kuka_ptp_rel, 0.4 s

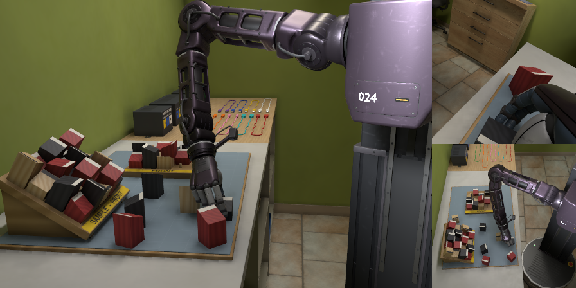R joints -27 106 -33 123 21 10 59, 264 -278 33, -18 25 -95, 81 59 0, 37, tips 12 13 105, 20 63 106, 6 63 105, -8 34 55, -18 33 50. Torso joints 668. Base. Camera 877 276 393, -71 -66 -25, -67 74 -2

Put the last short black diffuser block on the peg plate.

PTP_REL {A1 8.19, A2 5.07, A3 -7.02, A4 3.38, A5 2.89, A6 1.86, A7 -0.38}
GRIP(19.8)
SET_thumb({thumb_x 2.8, thumb_y 27.9, thumb_z -9.7})
SET_index({index_x -1.3, index_y -12.2, index_z -3.8})
SET_middle({middle_x -0.9, middle_y -11.3, middle_z -4.7})
SET_ring({ring_x 0.0, ring_y 0.0, ring_z -3.5})
SET_little({little_x 0.9, little_y 0.0, little_z -2.1})
